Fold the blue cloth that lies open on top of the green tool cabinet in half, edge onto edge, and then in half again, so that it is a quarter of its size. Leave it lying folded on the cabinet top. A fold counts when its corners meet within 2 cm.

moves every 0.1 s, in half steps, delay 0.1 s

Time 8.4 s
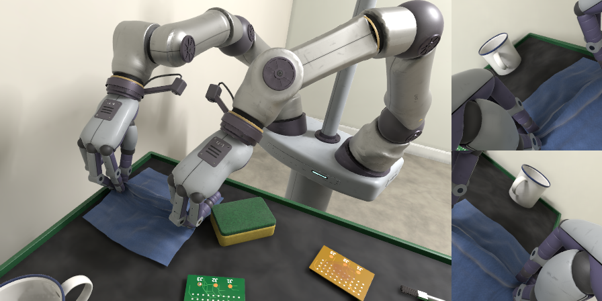C533 R458589358500600491465491407000t517542638i523558639m506557638r489529580 L491590340488599503563505577000t517458638i523442639m505443638r489471581

R492444486478498510500r500500499 L493444488491496505500r500500498
R488446482478496510500 L491446484491494505500
R486446478475496509500 L491446480489494504500
R484452475475498509500 L490450478488496502500
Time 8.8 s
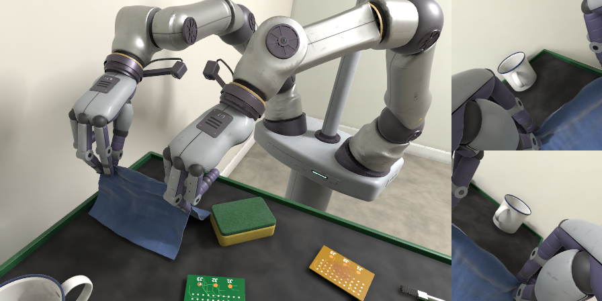C533 R456577353494596474469474409000t517542638i523558639m505557638r489529579 L489578336484599496560513579000t517458638i523442639m505443638r489471579

R486462476478498510500 L488458479489496501500
R487470477482498508500 L489468481492496502500
R490480485489498504500 L493480488494498501500
R494490490494498501500 L496488493496498500500
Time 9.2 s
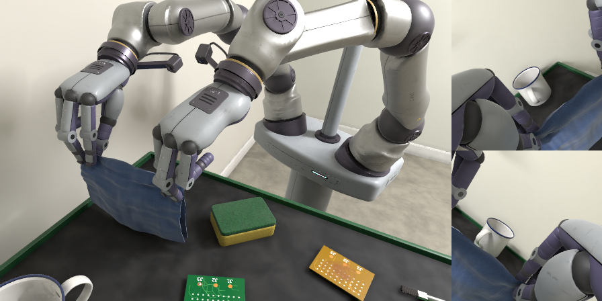C533 R453568348489591460472458414000t517542637i523558639m506557638r489529579 L487569331483598488557520580000t517458638i523442639m505443638r489471579

R495494496496500500500 L498496497
hold
hold
hold
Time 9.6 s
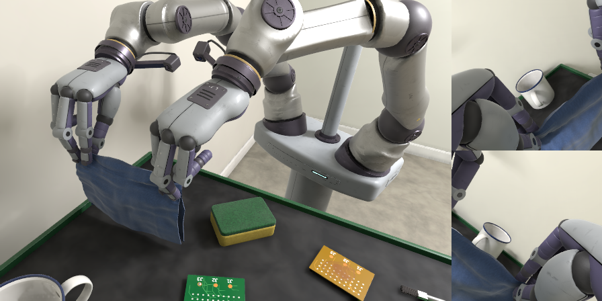C533 R452567347489590458472456414000t517542637i523558639m505557638r489529579 L486568331483598487557521580000t517458638i523442639m506443638r489471579

R500500500
hold
hold
hold
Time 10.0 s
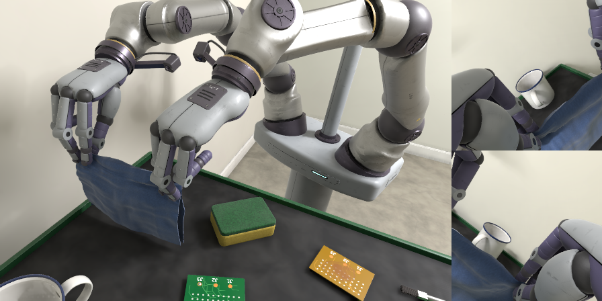C533 R453567347489590458472456414000t517542637i523558639m505557638r489529579 L486568331483598487557521580000t517458638i523442639m505443638r489471579

hold
R502506508504500500500 L504504507502500499500
R506512515510500497500 L508512514503500498500
R512520525515500494500 L513522527508502498500
R517530534521500493500 L518530536511502496500
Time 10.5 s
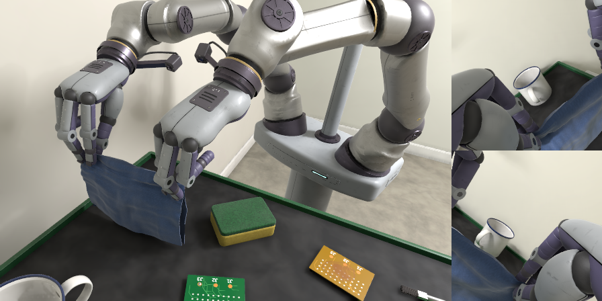C533 R454569349490592462472461412000t517542637i523558639m506557638r489529579 L487570333484598489557518580000t517458638i523442639m505443638r489471579

R521534541521498493500 L521534541512500493500
R521536541519498494500 L521538541512500493500
R520540544518500495500 L522540543510502494500
R521542541513500495500 L521544541510502494500
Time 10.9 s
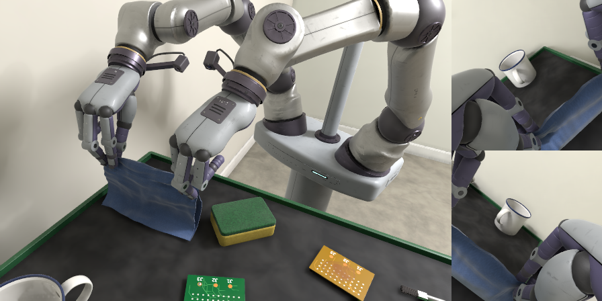C533 R458577359495597476471476407000t517542637i523558639m505557638r489529579 L492578343488599498558509581000t517458638i523442639m505443638r489471579

R519542542510500497500 L520542539510502494500
R519542542508500498500 L518542540510502492500
R520538544510500497500 L519538542511500491500
R520536544511500496500 L522536543511500491500
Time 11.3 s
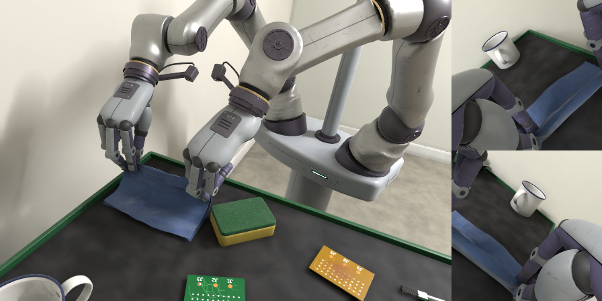C533 R463588370498599485470485406000t517542637i523558639m505557638r489529579 L497589354494600507559499581000t517458638i523442639m505443638r489471579

R520524539508500498500 L520526539508502493500
R518514536505500497500 L518516536505502497500
R510506526 L514506524503500498500
R507502517 L509502516
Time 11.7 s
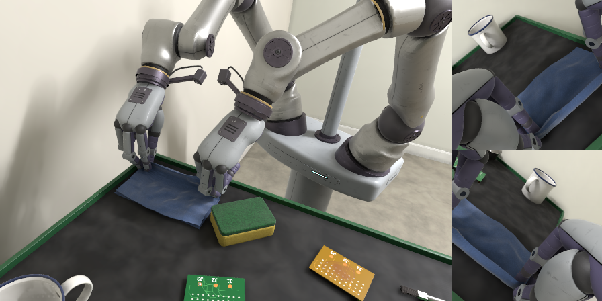C533 R467592377500599489470489405000t517542637i523558639m506557638r489529579 L501592361496599511560494580000t517458638i523442639m505443638r489471579

hold
hold
hold
R500500500
L500498500
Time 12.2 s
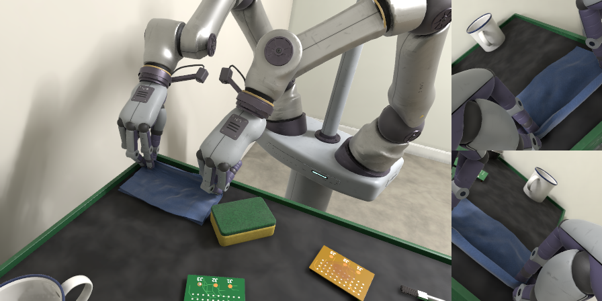C533 R467591378500599489470489405000t517542637i523558639m505557638r489529579 L501593362497599511560493580000t517458638i523442639m505443638r489471579

R499496498t500502499i500501500m500503500r500500502 L499494498t500498499i500499500m500497500r500500502
R496488497t500491500i501513501m500513500r500501506 L498490497t500509499i501486501m500486500r500499506
R495478498t500483499i502518499m500517499r500502509 L497482495497504499500t500517499i502481499m500480499r500498509
R493472499t500483500i502517499m500517500 L496474493496510500500i502483499m500483500
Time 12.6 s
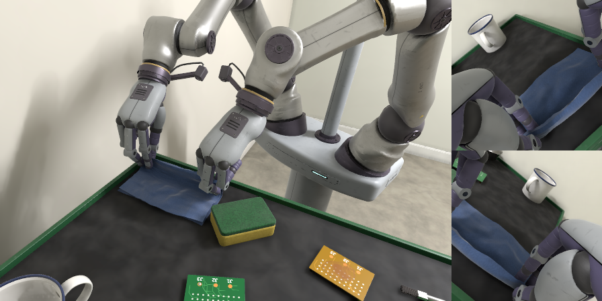C533 R467590378500599489470489405009t517539637i524565640m506564638r489529582 L501591362497599511560493580009t517461637i524435640m506435638r489471582

R491468500 L493470492494514501500r500499504
R489468504m500505500 L492470490491516500500
R486466508 L492470493490520499500m500499500
R484466513 L492472493490524499500
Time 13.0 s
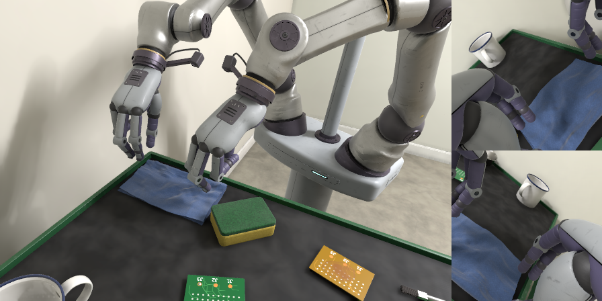C533 R465583379500599489470489405036t517525637i525578638m506578638r489531588 L500585359498600506568497573036t517474637i525422638m506422638r489470588

R483472519501498502500 L490480494488528500500
R482476521 L491486496489530501500
R481482524 L492490498492532502500
R483484528500498500500 L492492498492534502500
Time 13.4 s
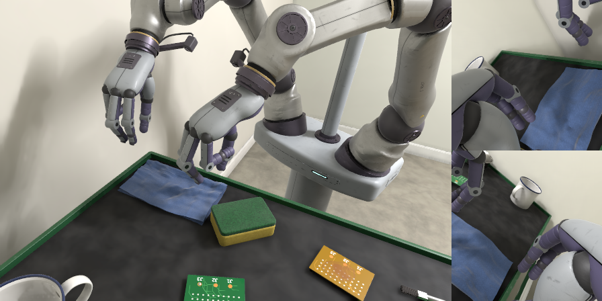C533 R461577383499599489471489405037t517525637i525578638m505578638r489531588 L498580358498600498583503556036t517475637i525422638m506422638r489470588

R485488527 L492496498494534501500
R484486529503498501500 L493498499496536500500
R484490529503498501500 L491500500497536502500
R483490530500498500500 L493500499495536503500
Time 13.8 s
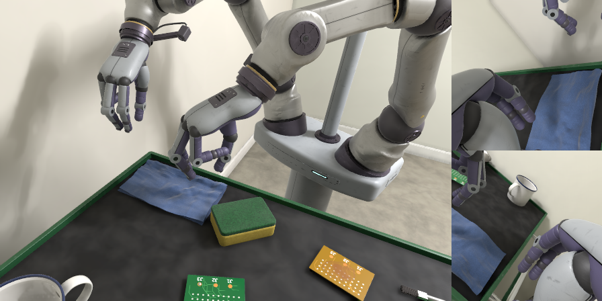C533 R457574389499600490472490404037t517525637i525578638m505578638r489531588 L496579358496600494594506532037t517475637i525422638m506422638r489470588

R483492530500496500500 L493502499495534503500
R484492529 L494502501495534503500
R484492529503498501500 L492502502496536500500
R485492531503498501500 L493502499496536500500
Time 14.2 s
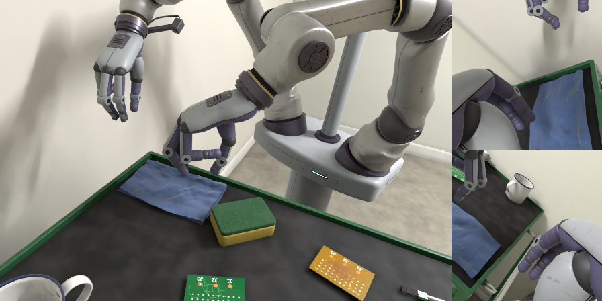C533 R454572396499600490474490404037t517525637i525578638m505578638r489531588 L494579358492599492599509506037t517475637i525422638m505422638r489470588

R483494532501498502500 L493504499497536502500
R487494530501496502500 L494502501497534504500
R487494526 L493504499497530502500
R488496520 L495502498497524502500
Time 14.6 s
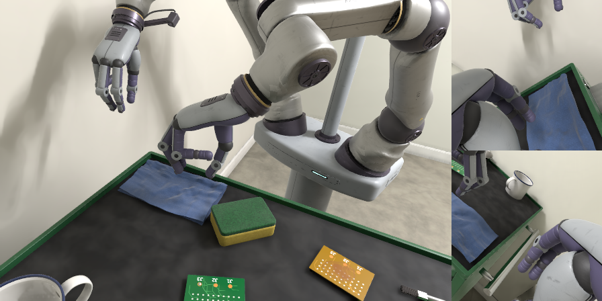C533 R450570402498600491477491403037t517525637i525578638m506578638r489531588 L492580358488599491597510480037t517475637i525422638m505422638r489470588

R493498513 L496502500498516501500
R498498508 L498502501500510500500
R497500504
hold
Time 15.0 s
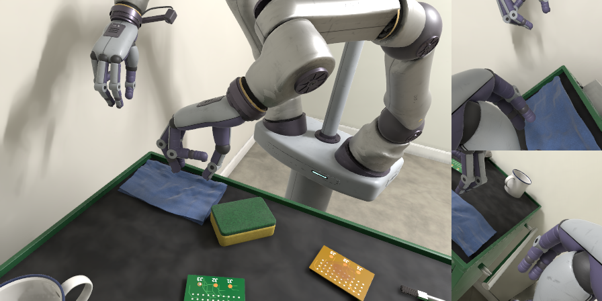C533 R449570405498600491477491403037t517525637i525578638m505578638r489531588 L491581358486599492594511469037t517475637i525422638m505422638r489470588

hold
R500500500500498500500
hold
hold
